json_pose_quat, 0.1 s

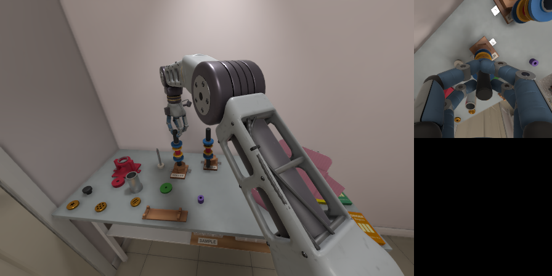R 903 392 1025, -1 -1 -100, -60 -80 1, 0, tips 18 -10 141, 18 3 139, -18 18 146, -18 -17 146. Base. Camera 317 198 1360, 85 8 -52, 9 -100 0
{"arm": {"position": [0.903, 0.392, 1.025], "rotation": [0.004, 0.948, -0.318, -0.002], "gripper": 0.000, "thumb": [0.018, -0.010, 0.141], "index": [0.018, 0.003, 0.139], "middle": [-0.018, 0.018, 0.146], "ring": [-0.018, -0.017, 0.146]}, "base": [0.000, 0.000, 0.000]}

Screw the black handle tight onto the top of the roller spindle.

{"arm": {"position": [0.905, 0.395, 1.025], "rotation": [0.005, 0.973, -0.230, -0.002], "gripper": 0.040, "thumb": [0.018, -0.029, 0.146], "index": [0.018, 0.029, 0.147], "middle": [-0.018, 0.024, 0.146], "ring": [-0.018, -0.025, 0.147]}}
